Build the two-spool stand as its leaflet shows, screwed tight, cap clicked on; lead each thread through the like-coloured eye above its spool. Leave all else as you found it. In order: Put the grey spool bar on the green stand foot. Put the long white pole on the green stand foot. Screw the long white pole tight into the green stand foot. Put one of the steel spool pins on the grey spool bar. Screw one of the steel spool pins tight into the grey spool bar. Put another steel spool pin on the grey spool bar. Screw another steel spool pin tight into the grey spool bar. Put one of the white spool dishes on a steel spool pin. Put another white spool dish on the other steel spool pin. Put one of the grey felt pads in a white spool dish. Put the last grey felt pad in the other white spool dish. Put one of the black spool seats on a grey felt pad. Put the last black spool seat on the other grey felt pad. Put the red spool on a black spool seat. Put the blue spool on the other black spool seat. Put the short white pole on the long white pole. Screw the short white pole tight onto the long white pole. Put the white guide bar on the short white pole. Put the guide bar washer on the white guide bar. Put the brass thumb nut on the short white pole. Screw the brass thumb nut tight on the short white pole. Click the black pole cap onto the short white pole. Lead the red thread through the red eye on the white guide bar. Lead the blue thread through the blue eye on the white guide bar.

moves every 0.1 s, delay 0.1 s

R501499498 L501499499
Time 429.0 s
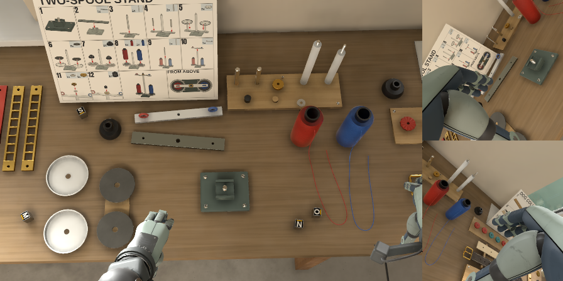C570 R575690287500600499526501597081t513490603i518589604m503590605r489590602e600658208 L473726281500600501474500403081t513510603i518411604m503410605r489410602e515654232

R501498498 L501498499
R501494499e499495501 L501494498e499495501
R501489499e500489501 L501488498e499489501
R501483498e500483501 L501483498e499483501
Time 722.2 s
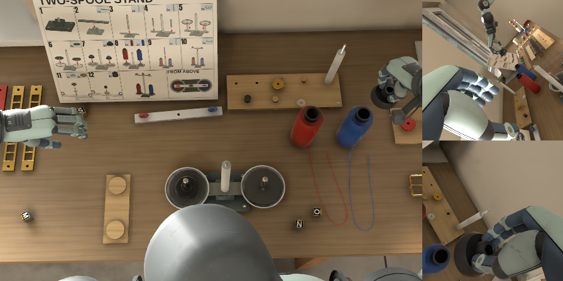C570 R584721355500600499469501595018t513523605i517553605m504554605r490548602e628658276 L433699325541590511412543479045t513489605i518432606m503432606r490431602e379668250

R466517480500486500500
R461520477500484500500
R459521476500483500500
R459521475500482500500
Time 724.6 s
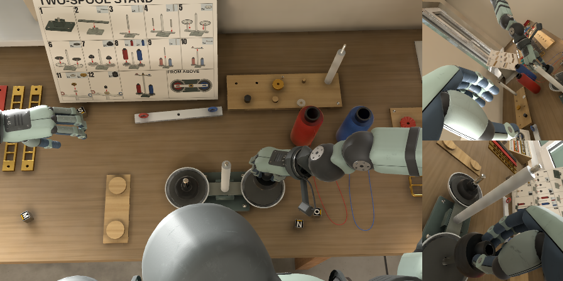C570 R527755322500600499408501540018t512524605i518553605m504555605r490548602e609669304 L433699325541590511412543479045t513489605i518432606m503432606r490431602e379668250

R501504499
R500504499
R500503499
R501503499
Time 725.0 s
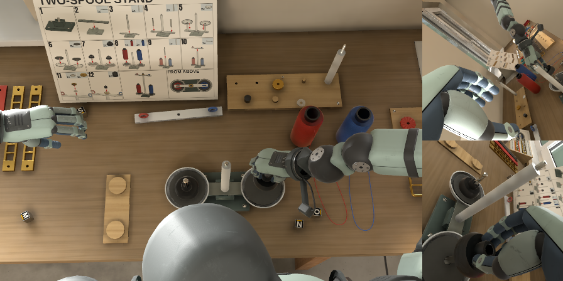C570 R527757322501600499408501540018t512524605i518553605m504555605r490548602e609670304 L433699325541590511412543479045t513489605i518432606m503432606r490431602e379668250

R501504499
R501504499
hold
hold
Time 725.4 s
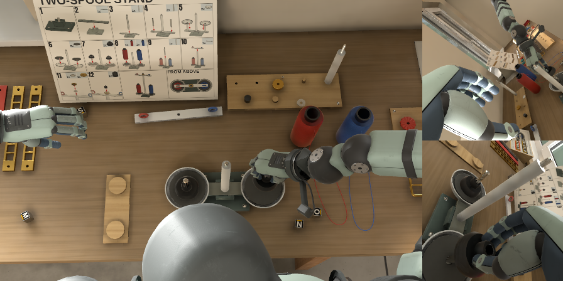C570 R527759322500600499408501540018t512524605i518553605m504555605r490548602e609671305 L433699325541590511412543479045t513489605i518432606m503432606r490431602e379668250

hold
R501508499
R501517499
R501523499
R501525499
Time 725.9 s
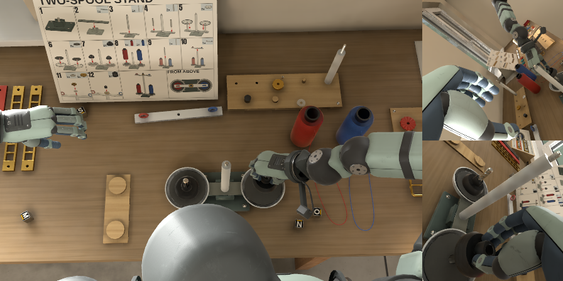C570 R527764322500600499408501540018t512524605i518553605m504555605r490548602e607675306 L433699325541590511412543479045t513489605i518432606m503432606r490431602e379668250

R501523499
R501519499
R501515499
R501511499
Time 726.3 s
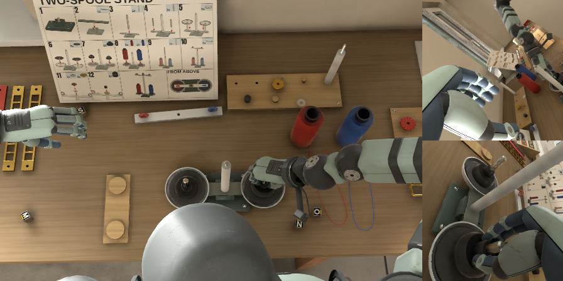C570 R527773322500600499408501540018t512524605i518553605m504555605r490548602e605680307 L433699325541590511412543479045t513489605i518432606m503432606r490431602e379668250

R501506499e500507499
Rt500506499i500497500
Rt500502500i500499500m500499500
Rt500499500i500501500m500501500
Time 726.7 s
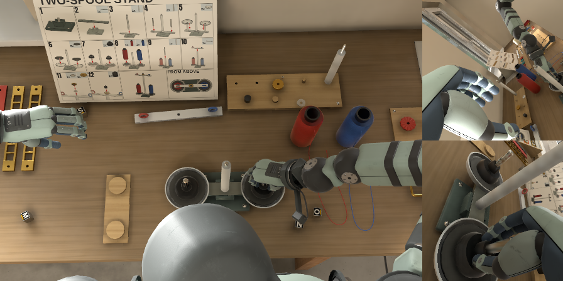C570 R527775322500600499408501540018t512524605i518553605m504555605r490548602e605682306 L433699325541590510412543479045t513489605i518432606m503432606r490431602e379668250

Rr500501500
Rt500499500i500501500m500501500r500502500
Rt500499500i500501500m500501500
Rt500497500i500503500m500503500r500504500
Rt500494500i500507500m500506500r500508500
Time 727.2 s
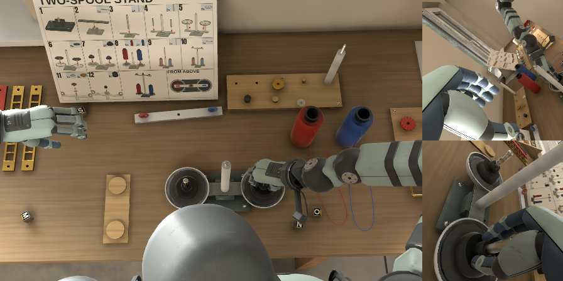C570 R527775322500600499408501540021t512522605i518555605m503556606r490550602e605682306 L433699325541590511412543479045t513489605i518432606m503432606r490431602e379668250

Rt500491500i500510500m500509500r500513500
Rt500490500i500511500m500510500r500511500
Rr500510500
Rr500508500
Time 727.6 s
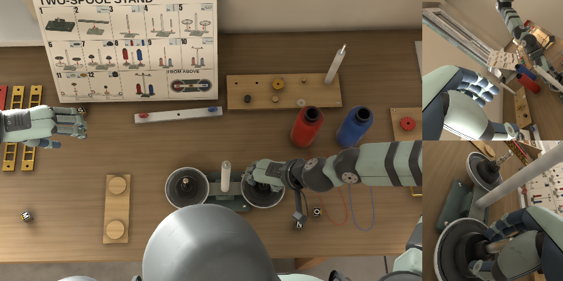C570 R527775322500600499408501540039t512514605i518564606m503565606r490561602e605682306 L433699325541590511412543479045t513489605i518432606m503432606r490431602e379668250

hold
hold
hold
hold
R501492499
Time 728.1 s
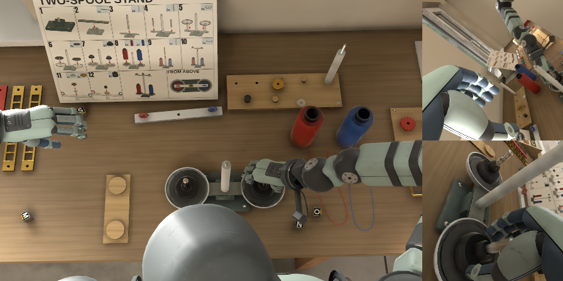C570 R527775322500600499408501540046t512510605i518568605m503569606r489569602e605682306 L433699325541590511412543479045t513489605i518432606m503432606r490431602e379668250

R501483499
R501473499
R501469499
R501473499
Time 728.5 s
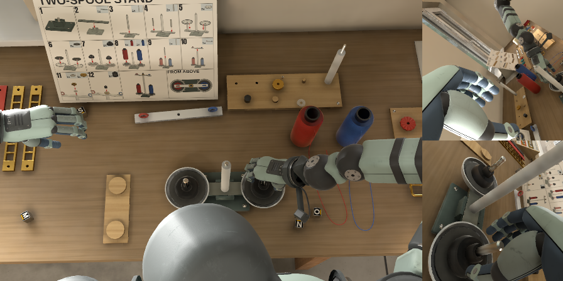C570 R527769322500600499408501540046t512510605i518568605m503569606r489569602e607678306 L433699325541590511412543479045t513489605i518432606m503432606r490431602e379668250

R501482499
R500491499
R500496499
hold
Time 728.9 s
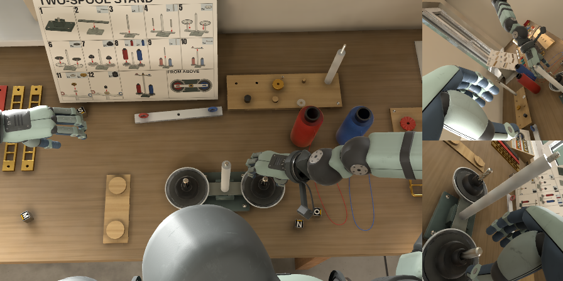C570 R527761322500600499408501540046t512510605i518568605m503569606r489569602e608672305 L433699325541590511412543479045t513489605i518432606m503432606r490431602e379668250

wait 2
Rt500498500i500503501m500501500r500499500
Rt500492500i501510501m500506500r500487496
Rt500485500i502516500m501514501r501470481
Rt501483499i502516499m502518500r502468465
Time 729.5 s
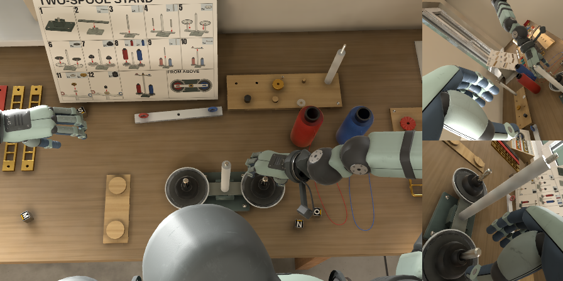C570 R527760322500600499408501540051t512507605i518572606m503570606r489566602e608672305 L433699325541590511412543479045t513489605i518432606m503432606r490431602e379668250

Rt501487498i501511498m502515499r502479459
Rr501494473
Rt500497499r500499487
Rr500500496
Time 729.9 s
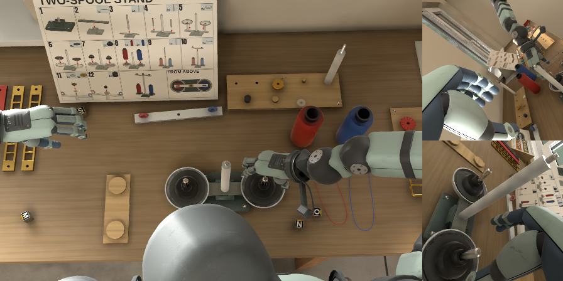C570 R527761322500600499408501540081t513490603i520589605m505589605r491535558e608672305 L433699325541590511412543479045t513489605i518432606m503432606r490431602e379668250

Rr500499498
hold
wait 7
R506497506500498500500t500504501i500497501m500499500
R512495514500496500500t500509501i500494501m500495500
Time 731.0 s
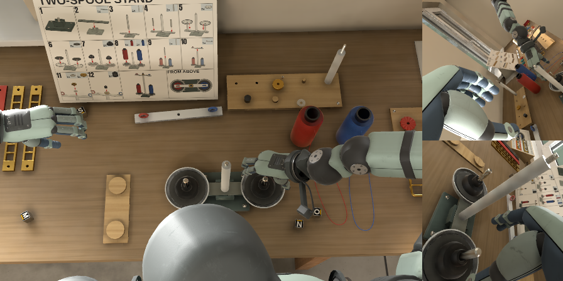C570 R527761322500600499408501540081t513490603i520589604m505589605r491534556e608672305 L433699325541590511412543479045t513489605i518432606m503432606r490431602e379668250

R519492524500494500500t500512501i500490501m500492500
R524489531500492500500t500512500i500489500m500490500e508491493
R528488535500490500500t500505500i500490500m500489500
R529487537500490500500t500505500i500496500m500495500
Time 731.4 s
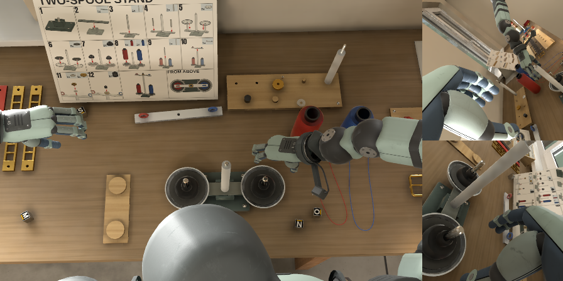C570 R534758331501600499405501532067t513501604i520579606m505582605r491534556e611668303 L433699325541590511412543479045t513489605i518432606m503432606r490431602e379668250

R530487538500490500500i500497500m500495500
R529487537500490500500t500505500i500499500m500499500
R527487535500490500500t500509500i500497500m500497500r500500498
R524488532500491500500t499500500i500499500r501500500
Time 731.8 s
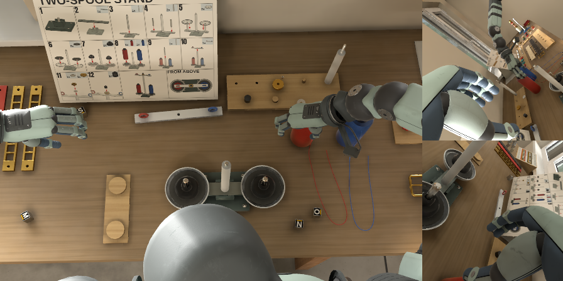C570 R546752347500600499402500517055t513506604i520573605m505575605r491534556e610664303 L433699325541590511412543479045t513489605i518432606m503432606r490431602e379668250

R519492523500493500500m500498500
R513495515500496500500r500500501
R507497507500498499500t500498500m500499500
hold
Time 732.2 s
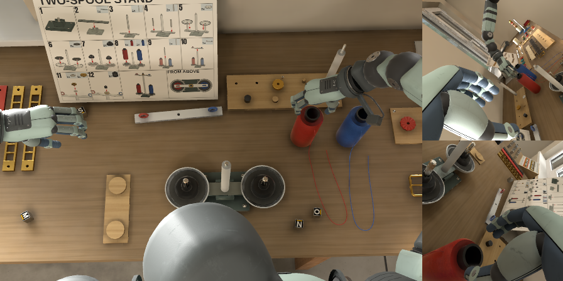C570 R554749358500600499400500507053t512507604i520572605m505573605r492534556e605662307 L433699325541590511412543479045t513489605i518432606m503432606r490431602e379668250

hold
hold
hold
R500500498
R499501498
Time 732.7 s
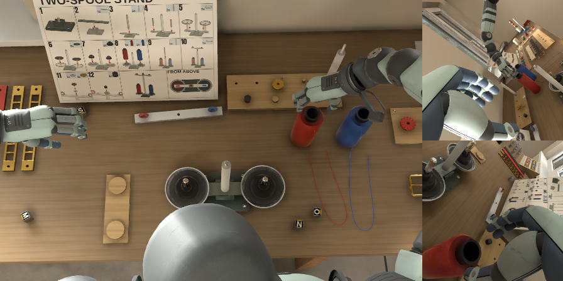C570 R555749359501600499400501506053t512506604i520572605m505573605r492534556e604662307 L433699325541590511412543479045t513489605i518432606m503432606r490431602e379668250

R500503498
R500504498
R501505499
R501505499
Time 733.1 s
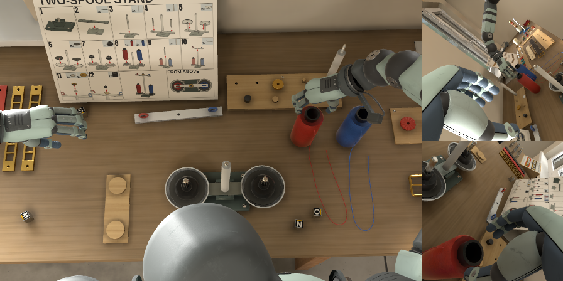C570 R554750359501600499400501506053t512506604i520572605m505573605r492534556e604663308 L433699325541590511412543479045t513489605i518432606m503432606r490431602e379668250

R501505499
R501505499
R500505499
R500505499
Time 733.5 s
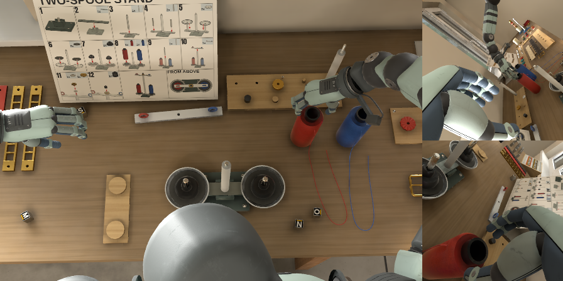C570 R554753359501600499400501506053t512506604i520572605m505573605r492534556e604664308 L433699325541590511412543479045t513489605i518432606m503432606r490431602e379668250

R501505498
R501505498
R501505499
R501505499
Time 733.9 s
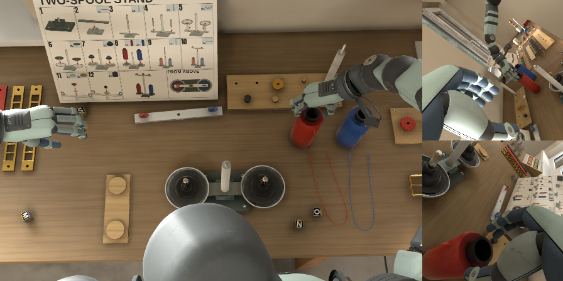C570 R554755359501600499400501506053t512506604i520572605m505573605r492534556e603665309 L433699325541590511412543479045t513489605i518432606m503432606r490431602e379668250

R501505499
R501504499
hold
R500500499
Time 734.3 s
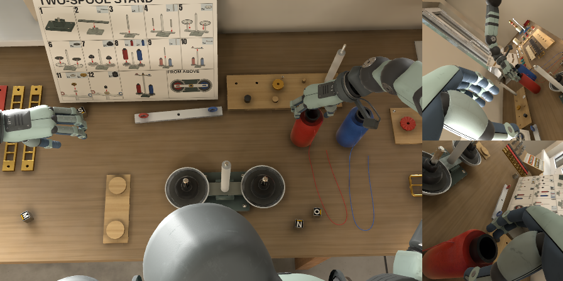C570 R555757359501600499400501506053t512506604i520572605m505573605r492534556e603666309 L433699325541590511412543479045t513489605i518432606m503432606r490431602e379668250

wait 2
Rt500504500i500497500m500497500
Rt500505500i500496500m500495500
Ri500496500m500495500
Rt500505500i500495500m500495500
Rt500504500i500495500m500499500
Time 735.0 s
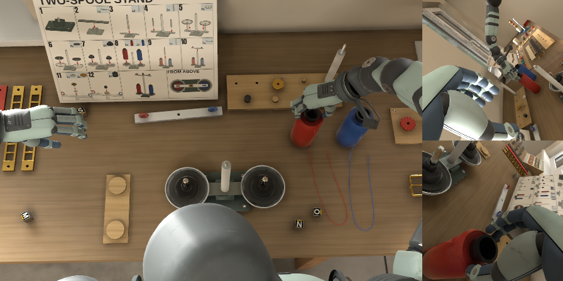C570 R554757359501600499400501506046t512510604i519569605m505569605r492534556e603666309 L433699325541590511412543479045t513489605i518432606m503432606r490431602e379668250

Rt500504500i500495500m500501500
Rt500499500i500495500m500501500
Rt500505499i500497499m500497499
Rt501518496i500491498m500490498r500500498
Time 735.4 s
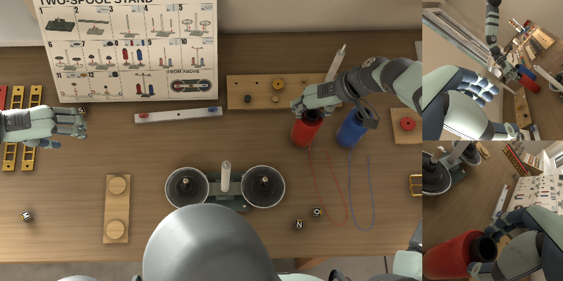C570 R554757359501600499400501506041t513513605i520565606m505569605r492534556e603666309 L433699325541590511412543479045t513489605i518432606m503432606r490431602e379668250

Rt503530492i499486497m500485496
Rt503531490i499484497m499484496r500500497
Rt503532489i498482496m499482495
Ri498481495r500500498
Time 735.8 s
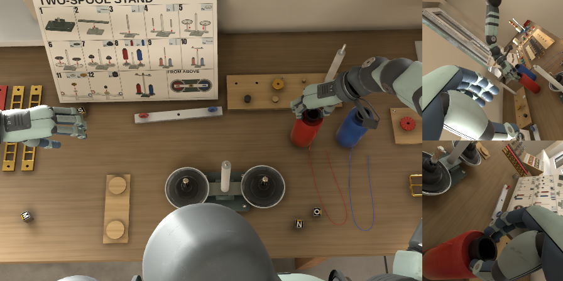C570 R554757359501600499400501506036t512518604i520564606m505567605r492534553e603666309 L433699325541590511412543479045t513489605i518432606m503432606r490431602e379668250

Rm499481494r500500498
Rr500500498
hold
Rt504530489r500500498
hold
hold
R502500499r500501498
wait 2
R502490499
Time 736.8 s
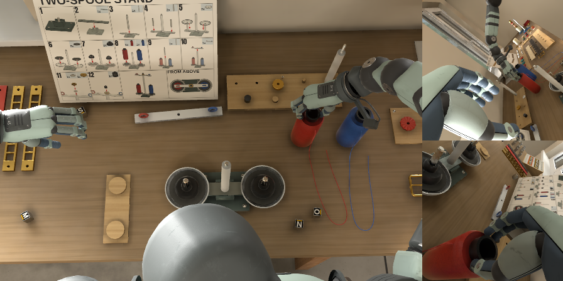C570 R554757359500600499400500506035t512518604i520564606m505568605r492535548e603666309 L433699325541590511412543479045t513489605i518432606m503432606r490431602e379668250

R502479498t505530489r500501499
R500471493t505529488i498480494m500486496e508486492
R500468484r500501499
R500470470m500488497
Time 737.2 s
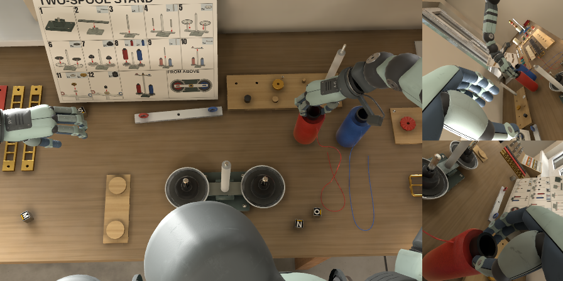C570 R555749357501600499400501507025t512522604i520561605m505559604r492536547e607661305 L433699325541590510412543479045t513489605i518432606m503432606r490431602e379668250

R501474457i498481495
R500477449t504531487
R497478448
R493480448e522500469
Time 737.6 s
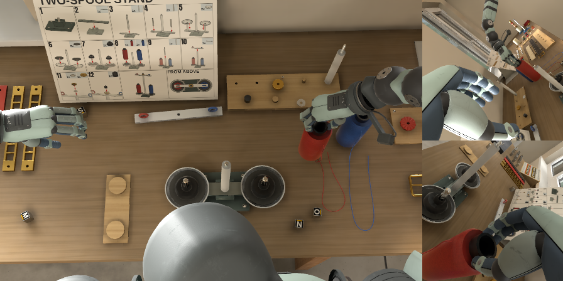C570 R555739342501600499400501507025t512522604i520560605m505559604r492536547e616656295 L433699325541590511412543479045t513489605i518432606m503432606r490431602e379668250

R488483449
R481486450
R475488452500499500500
R467488458500496500500
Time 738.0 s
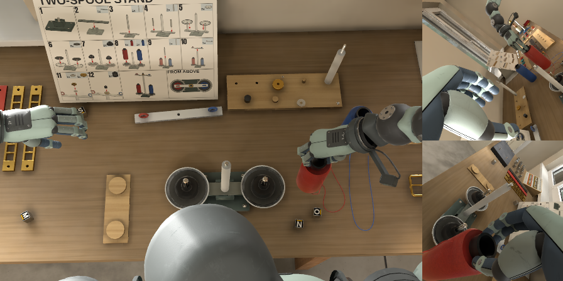C570 R550732321501600499400501507025t512522604i520560606m505559605r492536547e624656283 L433699325541590511412543479045t513489605i518432606m503432606r490431602e379668250

R460488466500493500500
R453488477500490500500
R449489485499488501500
R446490491499487501500e453484545
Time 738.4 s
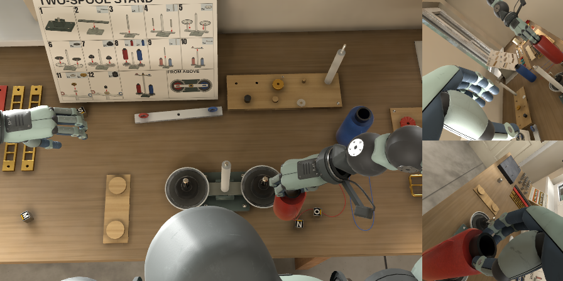C570 R534728306502600500400502497025t512522604i520560606m505559605r492536547e618650291 L433699324541590511412543479045t513489605i518432606m503432606r490431602e379668250

R446490494500487501500
R446489494500486501500
R448489496500486500500
R454490508500491500500
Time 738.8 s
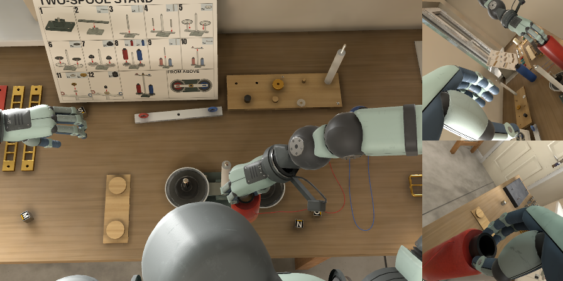C570 R508724304501600499403501475025t512522604i520560606m505559605r492536547e590642311 L433699325541590511412543479045t513489605i518432606m503432606r490431602e379668250

R461490523500496501500
R464490531e467503512
R465492532500502501500
R471498528
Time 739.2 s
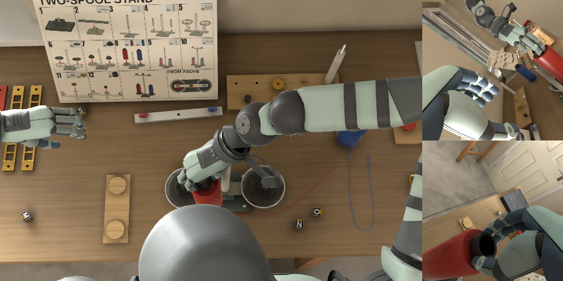C570 R492721312501600499405501469025t512522604i520560606m505559605r492536547e578642315 L433699325541590511412543479045t513489605i518432606m503432606r490431602e379668250

R480504523501502500500
R490510514
R498512505i497480494
R502509500
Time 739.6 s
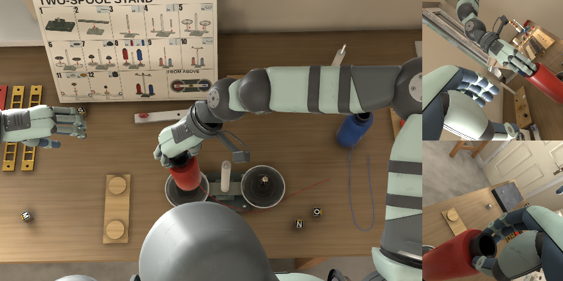C570 R482723322501600499404501472025t512522604i520560606m505559605r492536547e567645318 L433699325541590511412543479045t513489605i518432606m503432606r490431602e379668250

hold
hold
hold
hold
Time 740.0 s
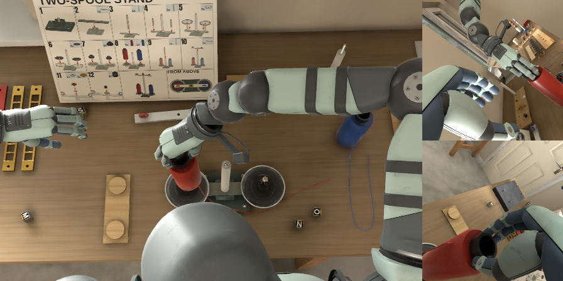C570 R483725322501600500404501472025t512522604i520560606m505559605r492536547e567646319 L433699325541590511412543479045t513489605i518432606m503432606r490431602e379668250

hold
hold
hold
hold
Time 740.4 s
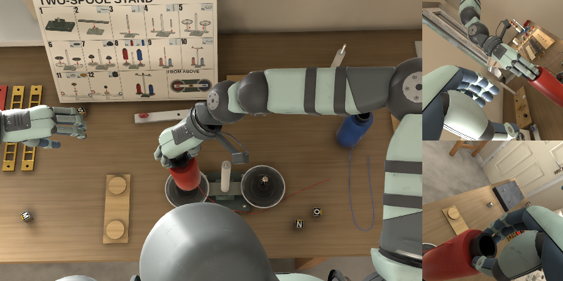C570 R482725322501600500404501472025t512522604i520560606m505559605r492536547e567645319 L433699325541590511412543479045t513489605i518432606m503432606r490431602e379668250

hold
hold
hold
R501505498
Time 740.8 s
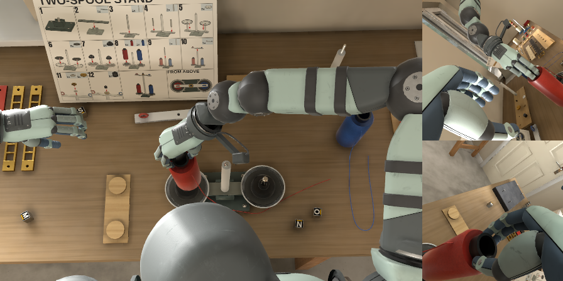C570 R483725322501600500404501472025t512522604i520560606m505559605r492536547e567645319 L433699325541590511412543479045t513489605i518432606m503432606r490431602e379668250

R501512498
R501517498
R501518499
R501516499
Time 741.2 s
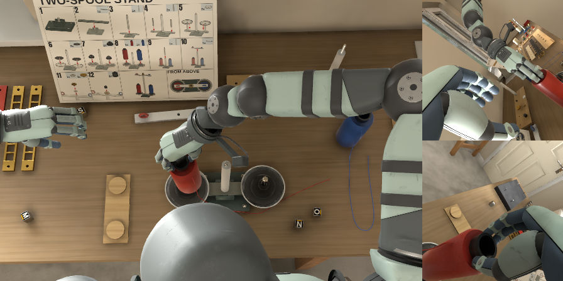C570 R482730322501600500404501472025t512522604i520560606m505559605r492536547e566648320 L433699325541590511412543479045t513489605i518432606m503432606r490431602e379668250

R502513499
R501507499
hold
hold
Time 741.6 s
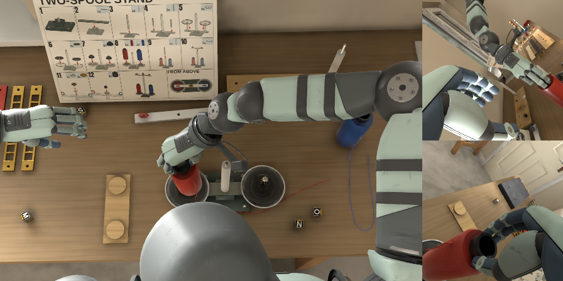C570 R483736322501600500404501472025t512522604i520560606m505559605r492536547e565652321 L433699325541590511412543479045t513489605i518432606m503432606r490431602e379668250

hold
hold
hold
hold
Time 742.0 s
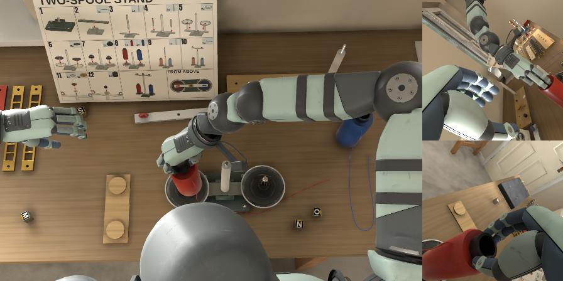C570 R482736322501600500404501472025t512522604i520560606m505559605r492536547e565652321 L433699325541590511412543479045t513489605i518432606m503432606r490431602e379668250

hold
hold
hold
R500499498
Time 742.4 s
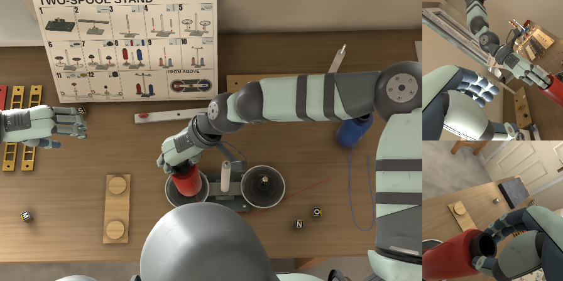C570 R482736322501600500404501472025t512522604i520560606m505559605r492536547e565652321 L433699325541590511412543479045t513489605i518432606m503432606r490431602e379668250

R498499498
R496499498
R497500499
R500501499
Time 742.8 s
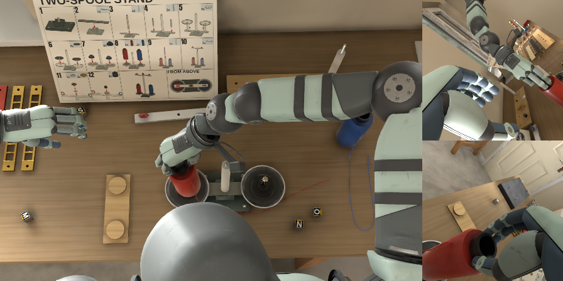C570 R481736322501600500404501472025t512522604i520560606m505559605r492536547e564652321 L433699325541590511412543479045t513489605i518432606m503432606r490431602e379668250

R501503499
R502503499
R501504499
R501503499
